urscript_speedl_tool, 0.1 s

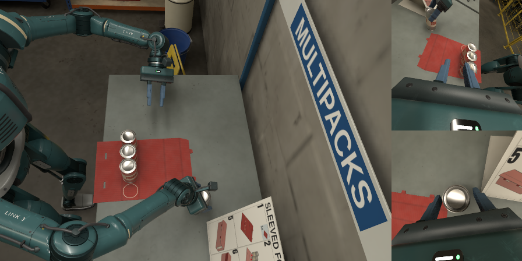R 113 975 320, 45 86 22, 43 1 -90, 74. L -64 857 616, -1 56 -83, -98 -18 -10, 32. Base. Camera 1878, 8 86 51, 100 -9 0

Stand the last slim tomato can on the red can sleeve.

speedl(in_tool([0.003, 0.000, 0.036, 0.00, 0.00, 0.00]), a=5) # right
rq_move(83) # right
speedl(in_tool([0.000, 0.000, 0.000, 0.00, 0.00, 0.00]), a=5) # left
rq_move(182) # left
set_base([0.000, 0.000, 0.00])
